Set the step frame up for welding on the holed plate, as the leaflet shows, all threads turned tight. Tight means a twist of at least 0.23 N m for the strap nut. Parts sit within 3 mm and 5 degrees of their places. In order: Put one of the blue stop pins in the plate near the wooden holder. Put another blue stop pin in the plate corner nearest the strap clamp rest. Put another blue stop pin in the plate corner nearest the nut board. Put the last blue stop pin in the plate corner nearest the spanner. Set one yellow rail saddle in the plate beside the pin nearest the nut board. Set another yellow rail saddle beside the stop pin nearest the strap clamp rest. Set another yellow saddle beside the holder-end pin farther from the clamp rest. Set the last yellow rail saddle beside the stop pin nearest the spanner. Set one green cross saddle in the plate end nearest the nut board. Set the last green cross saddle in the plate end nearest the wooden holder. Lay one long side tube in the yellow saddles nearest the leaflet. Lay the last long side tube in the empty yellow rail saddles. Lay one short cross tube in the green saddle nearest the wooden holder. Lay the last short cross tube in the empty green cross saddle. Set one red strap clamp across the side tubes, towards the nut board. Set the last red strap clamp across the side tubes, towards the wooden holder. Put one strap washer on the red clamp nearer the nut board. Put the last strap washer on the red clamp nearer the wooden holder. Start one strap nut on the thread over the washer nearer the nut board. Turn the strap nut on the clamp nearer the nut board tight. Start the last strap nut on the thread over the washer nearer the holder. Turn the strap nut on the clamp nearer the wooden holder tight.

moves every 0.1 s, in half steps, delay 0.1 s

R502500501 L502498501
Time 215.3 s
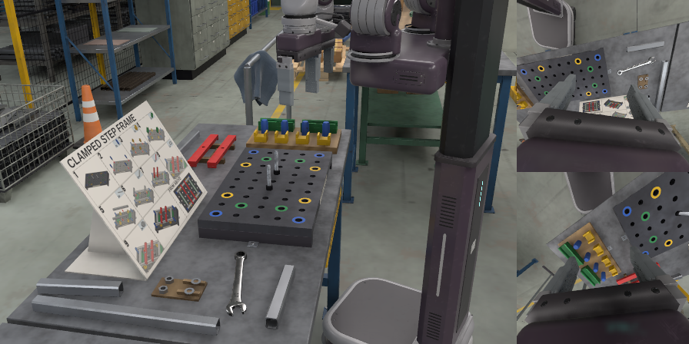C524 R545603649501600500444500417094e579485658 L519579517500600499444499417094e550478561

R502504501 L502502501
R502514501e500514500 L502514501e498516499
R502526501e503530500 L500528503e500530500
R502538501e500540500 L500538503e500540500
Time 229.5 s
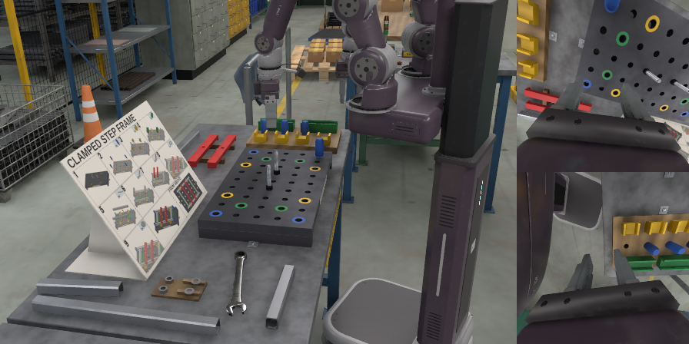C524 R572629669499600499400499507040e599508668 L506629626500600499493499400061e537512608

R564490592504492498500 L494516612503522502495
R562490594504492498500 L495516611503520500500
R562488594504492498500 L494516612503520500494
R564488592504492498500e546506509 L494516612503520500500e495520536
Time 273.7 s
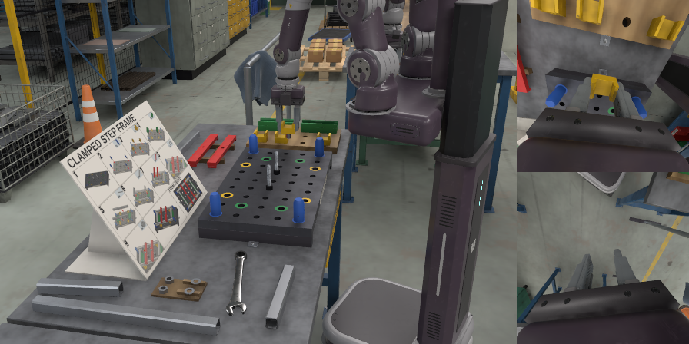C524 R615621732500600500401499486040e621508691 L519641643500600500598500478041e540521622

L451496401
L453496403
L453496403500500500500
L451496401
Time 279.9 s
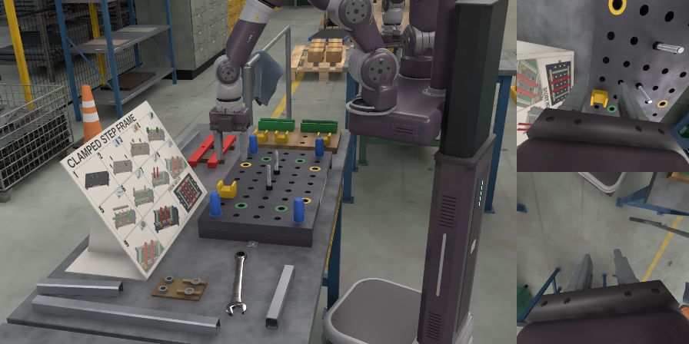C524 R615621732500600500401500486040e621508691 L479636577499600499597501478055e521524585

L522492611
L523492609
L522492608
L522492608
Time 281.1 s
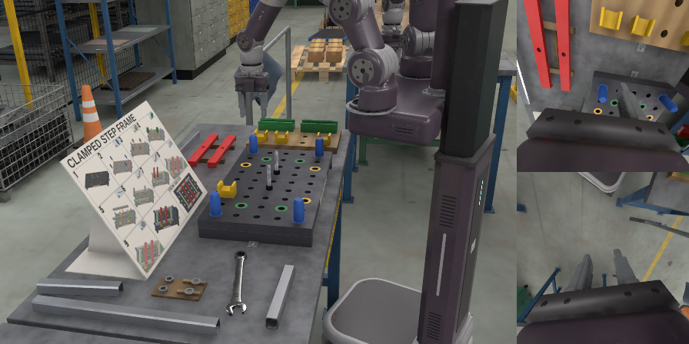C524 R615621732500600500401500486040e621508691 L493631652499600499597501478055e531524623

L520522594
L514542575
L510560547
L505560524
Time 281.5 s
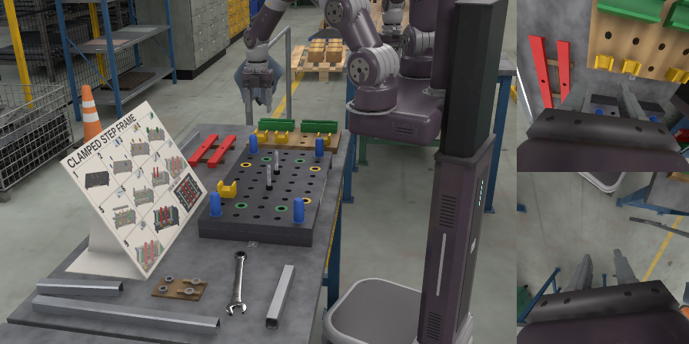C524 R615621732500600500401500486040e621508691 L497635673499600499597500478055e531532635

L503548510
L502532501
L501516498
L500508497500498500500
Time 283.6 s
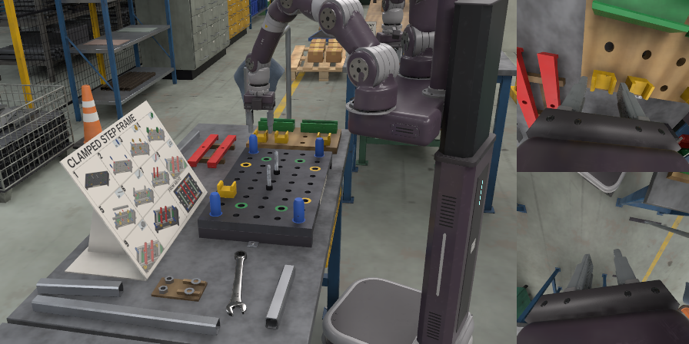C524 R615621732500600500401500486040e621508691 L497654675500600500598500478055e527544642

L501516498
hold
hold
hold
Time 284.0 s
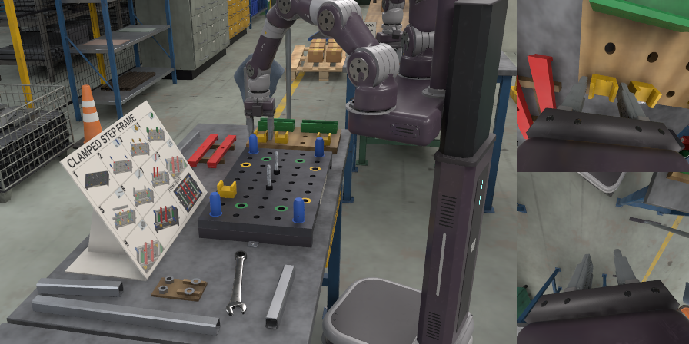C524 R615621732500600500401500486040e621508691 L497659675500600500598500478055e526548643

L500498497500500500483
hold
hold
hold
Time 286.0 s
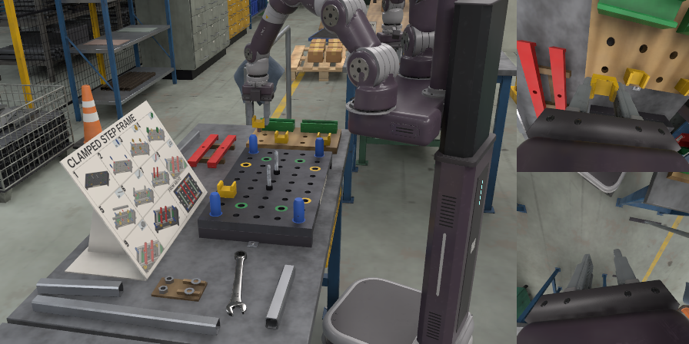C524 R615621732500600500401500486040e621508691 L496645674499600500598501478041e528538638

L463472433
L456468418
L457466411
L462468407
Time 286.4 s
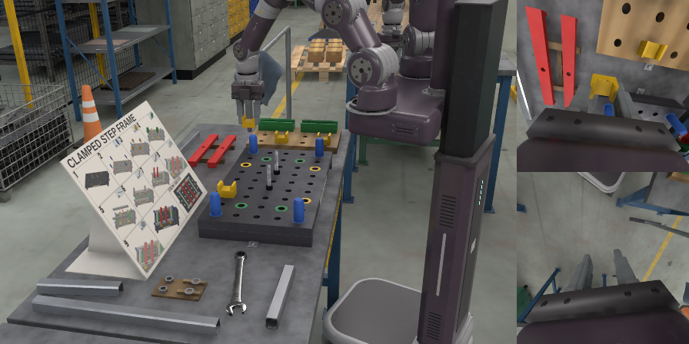C524 R615621732500600500401500486040e621508691 L487639657499600500598501478041e525533629

L474474401
L485480396
L497486393498500499500
L510490393
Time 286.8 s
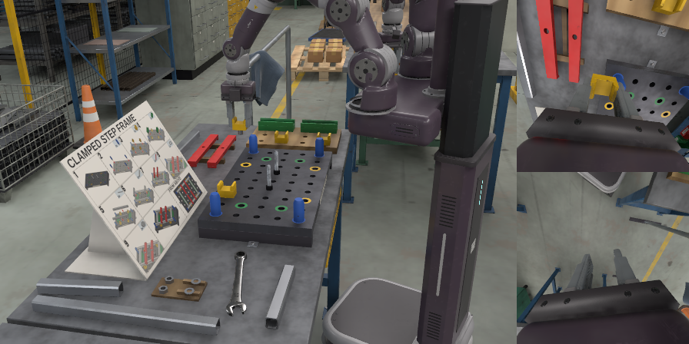C524 R615621732500600500401500486040e621508691 L482635636499600500598501478041e524527616

L517496396
L519504400
L516522422
L512538447
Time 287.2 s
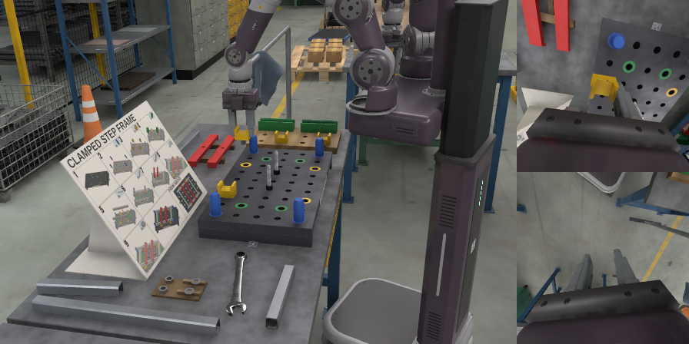C524 R615621732500600500401500486040e621508691 L485635614499600500598501478041e525523604

L507540470
L504532488
L502518497
L503506500
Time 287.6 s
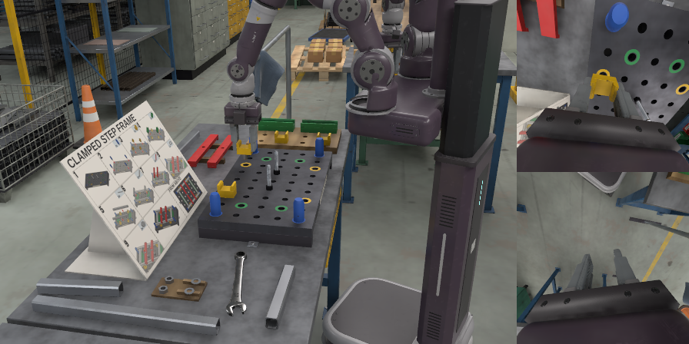C524 R614621732500600500401500486040e621508691 L486643609500600500598500478041e521526601

L503500500
hold
hold
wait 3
L500506497
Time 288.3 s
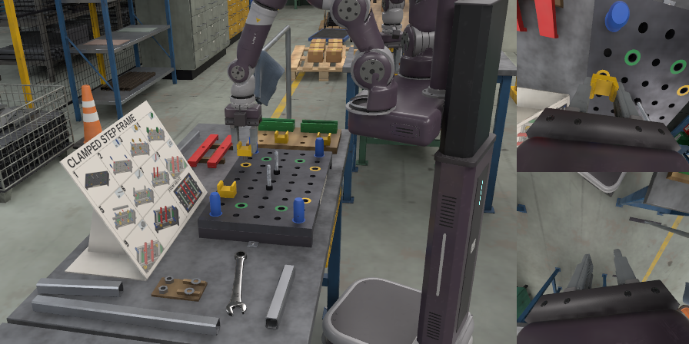C524 R614621732500600500401500486040e621508691 L486644609500600500598500478041e521527601

L500514497
L500518497502502501500
L500518497
L501518498
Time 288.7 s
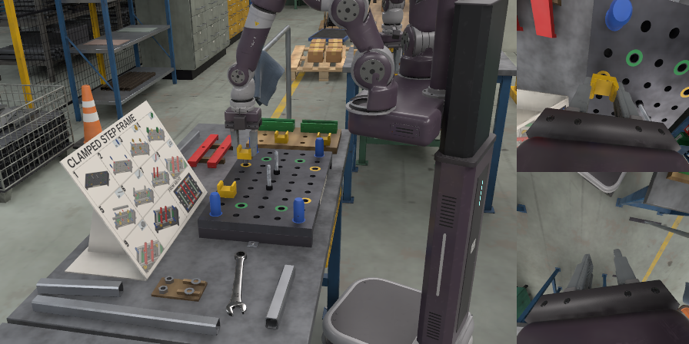C524 R614621732500600500401500486040e621508691 L486647608500600500597500478041e519529601

L501518498
L501516498
L500512500
L500506500
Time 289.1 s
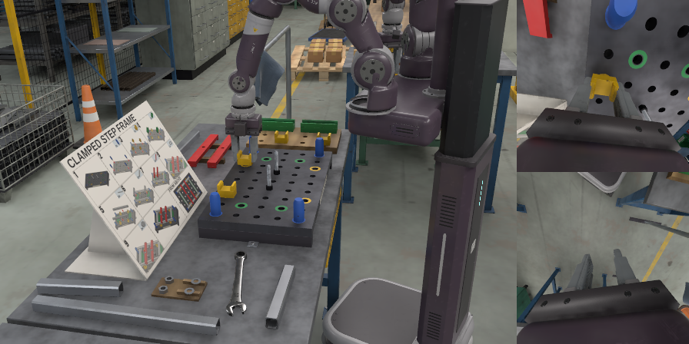C524 R615621732500600500401500486040e621508691 L486651608499600500597501477041e517532602

hold
L501500498
hold
L501500498500498500514
hold
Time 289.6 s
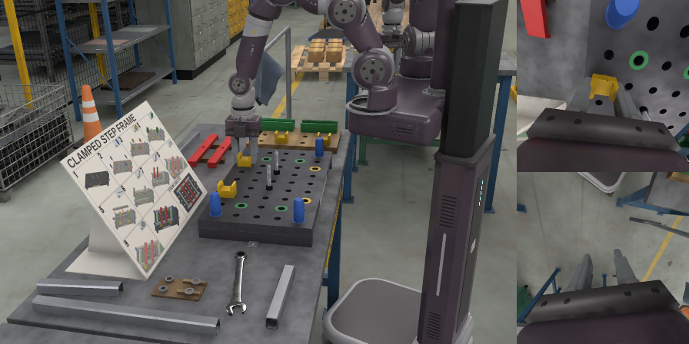C524 R615621732500600500401500486040e621508691 L486652608499600500597501477041e516533602

hold
hold
hold
L500490500
L500478500
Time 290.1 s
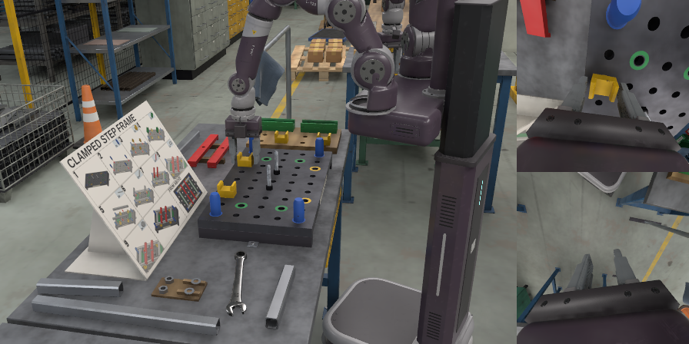C524 R615621732500600500401500486040e621508691 L486652608500600500598500478055e516533602

L503460500
L507446500
L524444511
L549452521
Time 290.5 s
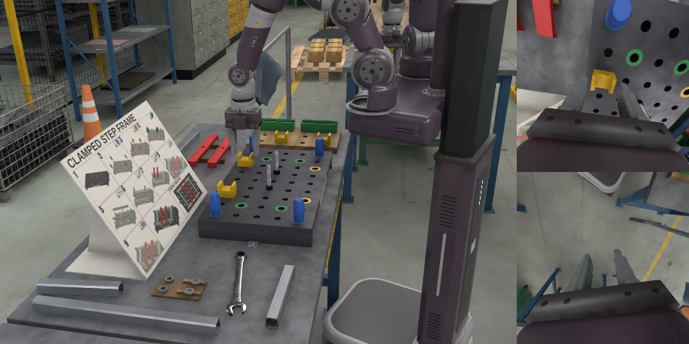C524 R614621732500600500401500486040e621508691 L486644608499600500598501478055e521527601

L575472533
L593492542
L597500547
L596500549
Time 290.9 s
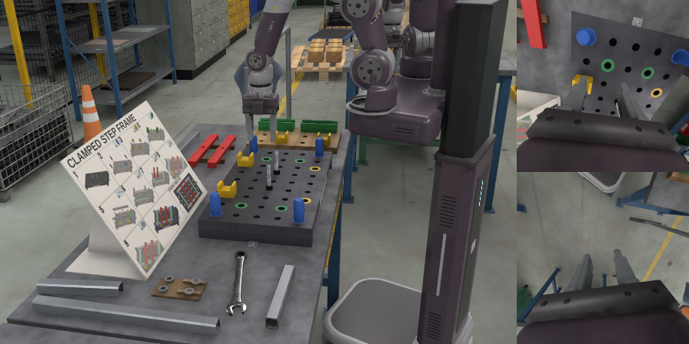C524 R615621732500600500401500486040e621508691 L501638615499600500598501478055e532520604

L593500552
L590504560e536492542
L584506568
L578508576
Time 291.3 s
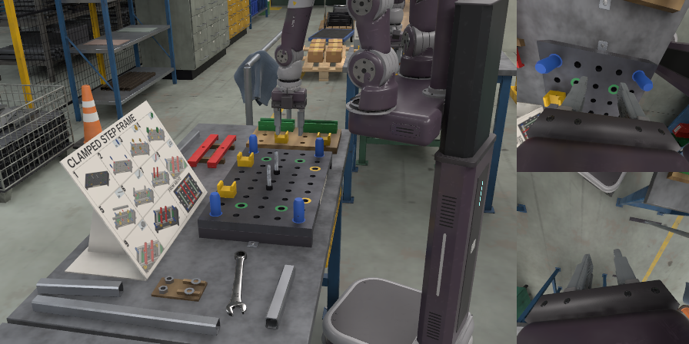C524 R615621732500600500401500486040e621508691 L521638627499600500598501478055e542517612

L570510580
L564510585
L560510587
L557512587
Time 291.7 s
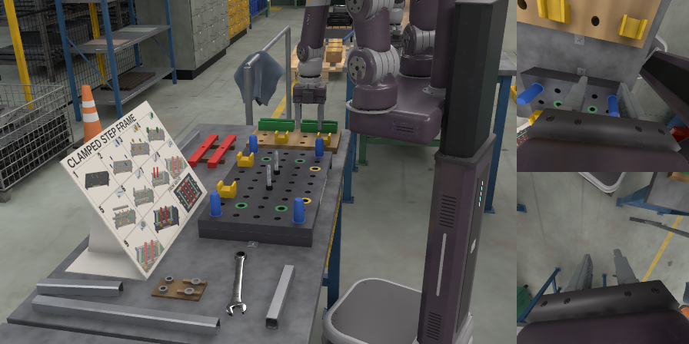C524 R615621732500600500401500486040e620508691 L536640645499600500598501478055e550518624

L550514577501500498500
L541518563
L524522538
L511526516
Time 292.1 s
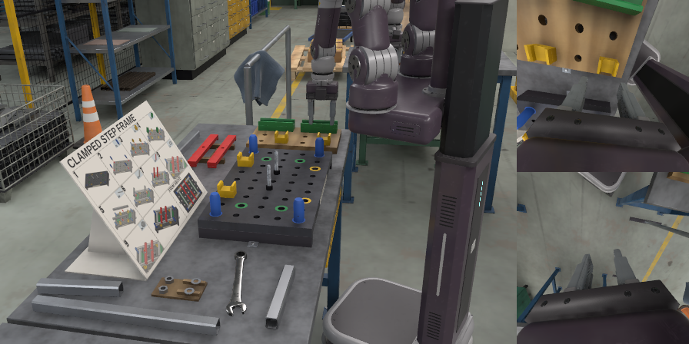C524 R615621732500600500401500486040e620508691 L547643662499600499598501478055e557523635

L505520504
L502510501
hold
hold
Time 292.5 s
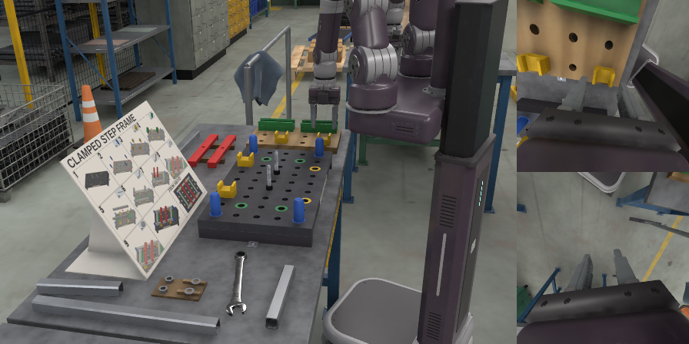C524 R615621732500600500401500486040e620508691 L549647664499600500598500478055e557526639

hold
L501506498
L501514498
L500524500
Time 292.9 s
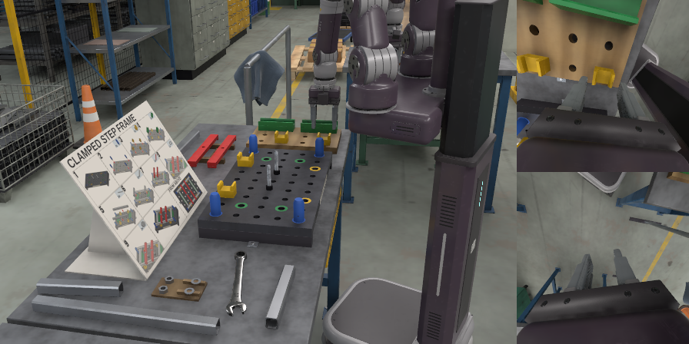C524 R615621732500600500401500486040e621508691 L549648664500600500598500478055e556527639

L502534501
L501538498
L500536497
L500528497
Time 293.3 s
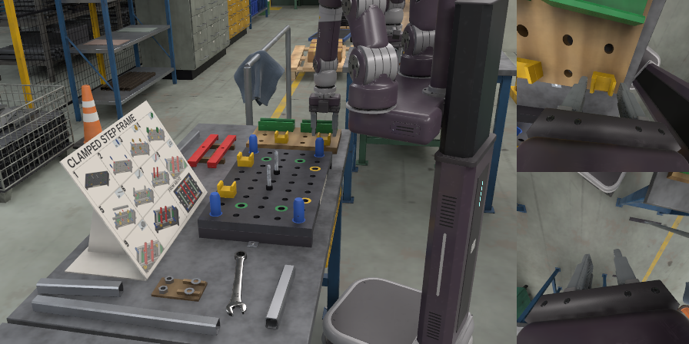C524 R615621732500600500401500486040e621508691 L549655665500600500598500478055e555532643

L500518497
hold
hold
L501498498
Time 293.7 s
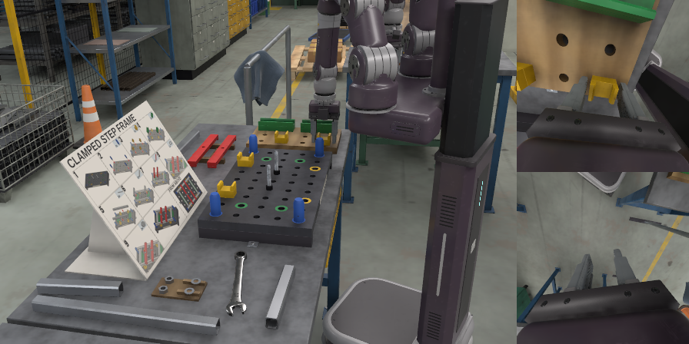C524 R615621732500600500401500486040e621508691 L549660665500600500598500478055e554536646

L501498498500502500483
hold
hold
hold
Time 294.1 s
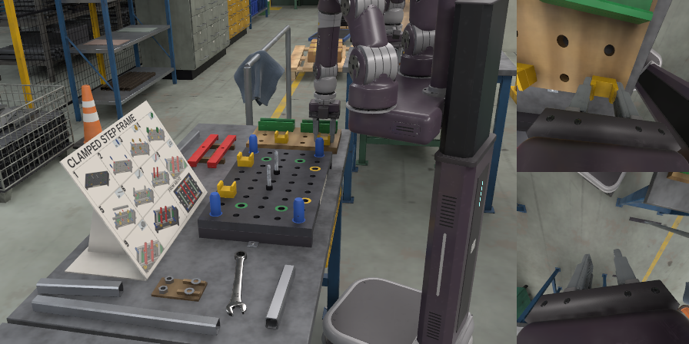C524 R615621732500600500401499486040e620508691 L549659665500600500597501477041e555536646

L500500497500500500490
L500494497500498500490
L498480499500498500490
L498466499
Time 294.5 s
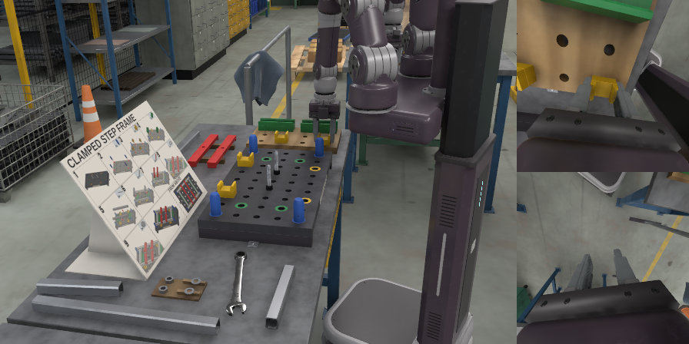C524 R615621732500600500401500486040e621508691 L549659665500600500597500478041e555535646

L500458497
L501454498
L501462498
L501474498
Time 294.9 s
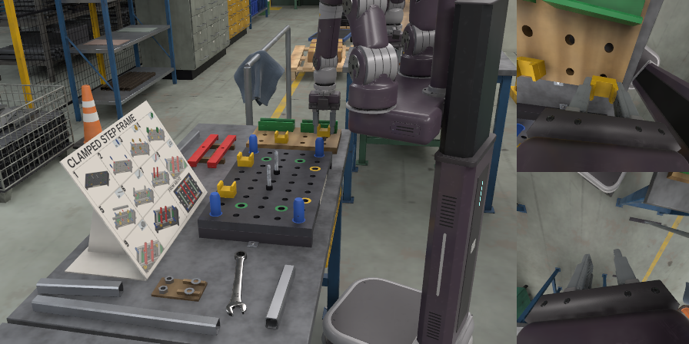C524 R615621732500600500401500486040e621508691 L549652665500600500598500478041e556529641

L500486497
hold
hold
hold
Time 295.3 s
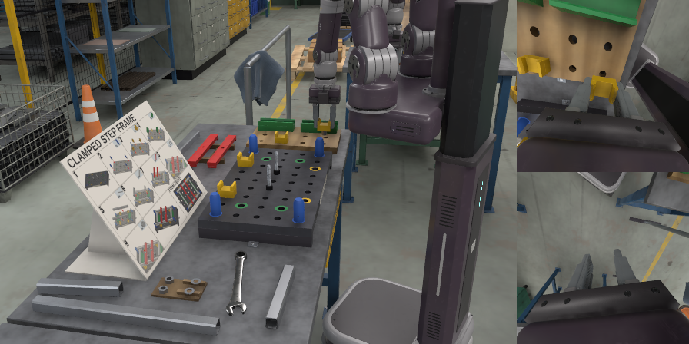C524 R615621732500600500401500486040e621508691 L549647665500600500598500478041e557526638

hold
L506494499500504500500
L512486501500508500500
L520476503500512500500
L529468504500518500500
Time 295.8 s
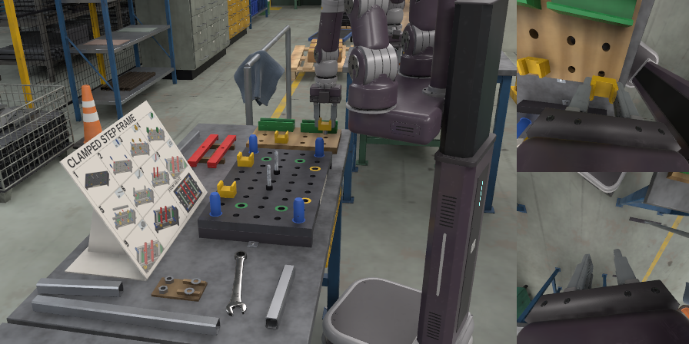C524 R615621732500600500401500486040e621508691 L550646665500600500597500475041e558525638

L540458507501526498500
L548450509501530498500
L546452509498528499500
L540460507498524499500
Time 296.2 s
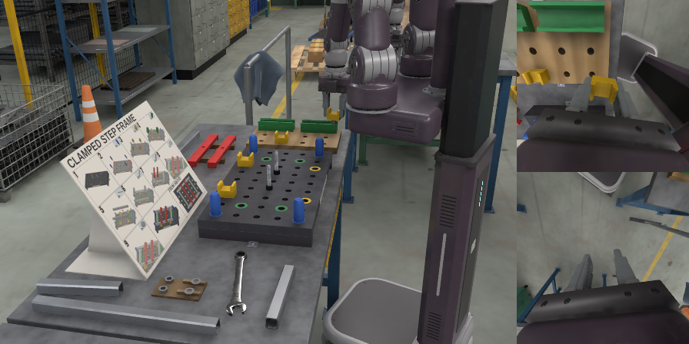C524 R615621732500600500401500486040e620508691 L558637667499600501591501458041e564520633

L528470506501518498500
L518478503501512498500
L510486500498508499500
L506494499
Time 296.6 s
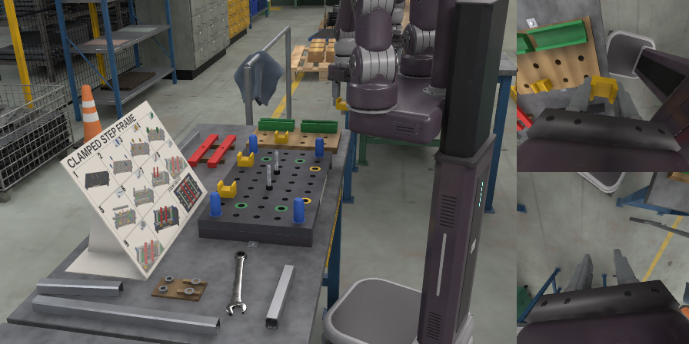C524 R615621732500600500401500486040e621508691 L565631668500600500584501446041e568516629

hold
hold
hold
hold
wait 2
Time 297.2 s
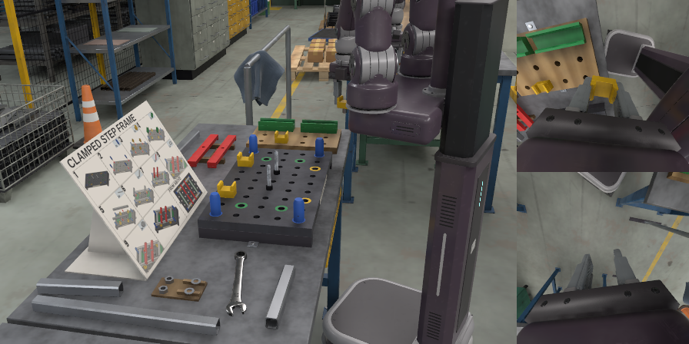C524 R615621732500600500401500486040e621508691 L566630669500600499583500444041e568516629

hold
B500503503
B498513513
L496498495 B496527526
L496498489503500500500 B494540539
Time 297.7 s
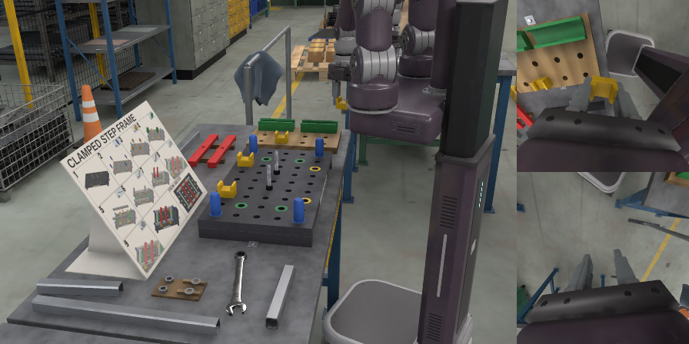C524 R611622730499600499401499484040e618508689 L563630665500600499585500447041e567516627

B493549549
B491556557
L501498498 B491559559
B491559559
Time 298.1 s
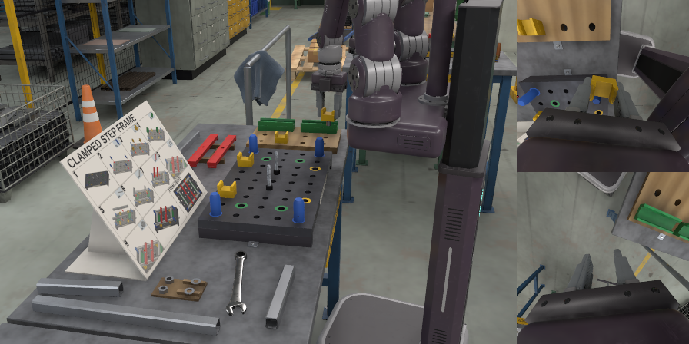C524 R588621710500600500404500471040e600507670 L549630639500600500591500458041e559516601

B491555556
B492548548
B494538538
B496526526
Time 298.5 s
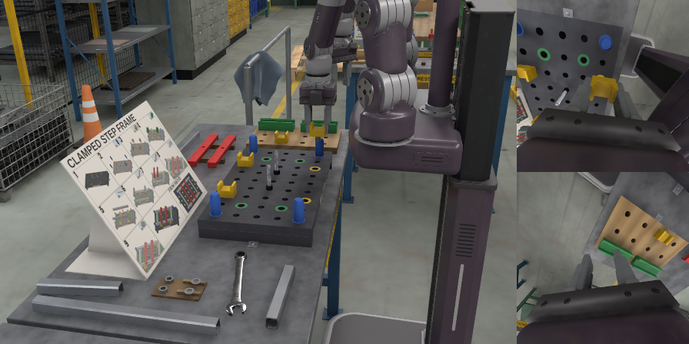C524 R562621680500600500411500454040e583508647 L537630604500600500597500475041e553516571

L502498507 B498512513
hold
hold
hold
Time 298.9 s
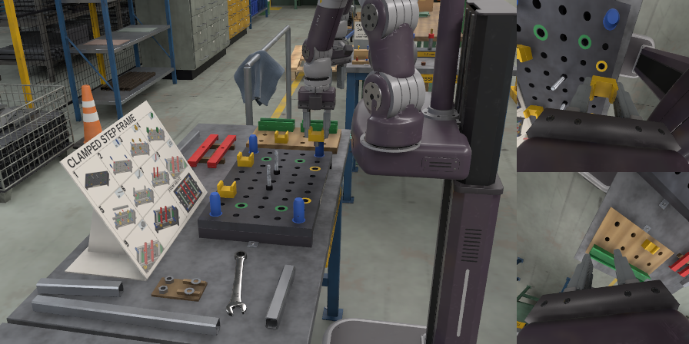C524 R558621675500600500413500451040e579508639 L536630597500600500598500479041e553516562

hold
hold
L499508494
L500522500
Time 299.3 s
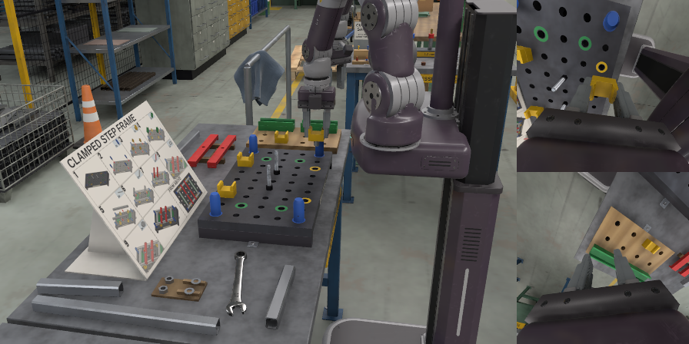C524 R558621675500600500413500451040e579508639 L536630597500600500598500479041e553516562

L498542503
L496554502
L497550498
L498538496502502501500
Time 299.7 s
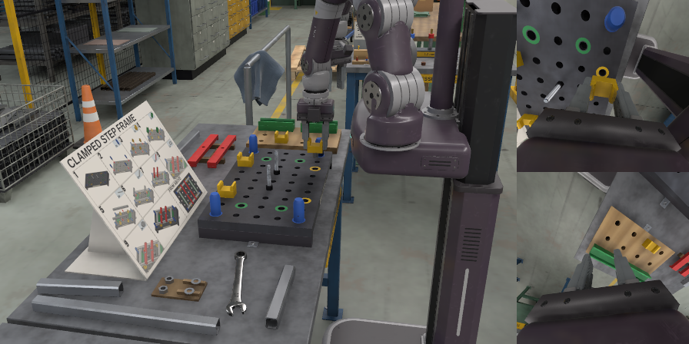C524 R558621675500600499413499451040e579508639 L535640598500600500598500479041e550521568

L501522496
L501510498
L501502498
hold
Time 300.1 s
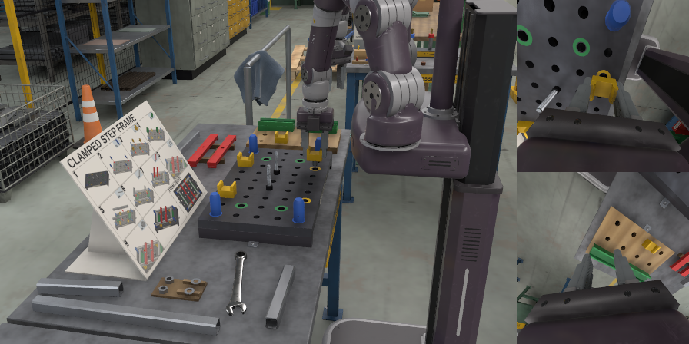C524 R558621675500600500413500451040e579508639 L535645598500600500597501478041e548525571

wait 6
L500498500
hold
hold
hold
